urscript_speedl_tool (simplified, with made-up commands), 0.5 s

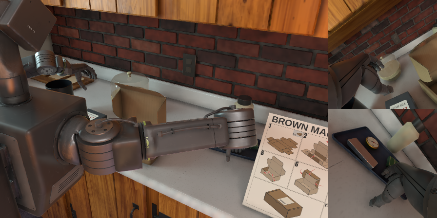R 260 667 911, 0 99 -12, 48 10 87, 70, tips 13 -2 105, 18 81 106, 3 81 105, -11 81 102, -24 81 89. L -305 444 1099, 36 91 22, -44 37 -82, 54, tips 12 -6 105, 18 -72 106, 3 -73 106, -10 -73 102, -23 -75 91. Base. Camera 1589, 0 46 89, 100 0 0

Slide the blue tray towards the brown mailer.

right: speedl(in_tool([0.004, -0.054, 0.007, 0.00, 0.00, -0.02]), a=5)
right: rq_move(33)
right: set_thumb([0.000, 0.000, 0.000])
right: set_index([0.000, 0.000, 0.000])
right: set_middle([0.000, 0.000, 0.000])
right: set_ring([0.000, 0.000, 0.000])
right: set_little([0.000, 0.000, 0.000])
left: speedl(in_tool([0.000, 0.000, 0.000, 0.00, 0.00, 0.00]), a=5)
left: rq_move(85)
left: set_thumb([0.000, 0.000, 0.000])
left: set_index([0.000, 0.000, 0.000])
left: set_middle([0.000, 0.000, 0.000])
left: set_ring([0.000, 0.000, 0.000])
left: set_little([0.000, 0.000, 0.000])
set_base([0.000, 0.000, 0.000])
